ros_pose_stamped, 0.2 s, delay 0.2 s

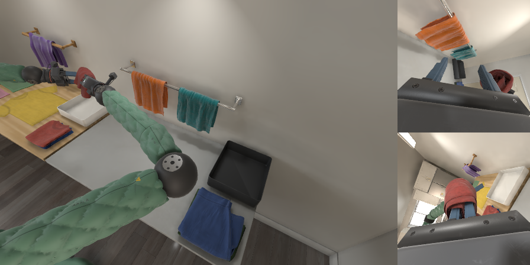R 792 101 524, 34 94 -8, 61 -29 -74, 6. L 846 238 457, 67 -72 -16, -31 -48 82, 72. Base. Camera 288 -693 1011, 66 26 -70, 45 -89 9
right_pose: {position: {x: 0.7922, y: 0.1010, z: 0.5242}, orientation: {x: -0.722, y: -0.141, z: -0.349, w: 0.580}}
right_gripper: {position: 0.0064}
left_pose: {position: {x: 0.8462, y: 0.2380, z: 0.4567}, orientation: {x: 0.760, y: 0.063, z: 0.401, w: 0.508}}
left_gripper: {position: 0.0721}
base: {forward: 0.0000, left: 0.0000, turn_left: 0.000}

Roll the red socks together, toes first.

right_pose: {position: {x: 0.7923, y: 0.1018, z: 0.5241}, orientation: {x: -0.723, y: -0.139, z: -0.348, w: 0.581}}
right_gripper: {position: 0.0038}
left_pose: {position: {x: 0.8462, y: 0.2385, z: 0.4646}, orientation: {x: 0.803, y: 0.179, z: 0.339, w: 0.455}}
left_gripper: {position: 0.0751}
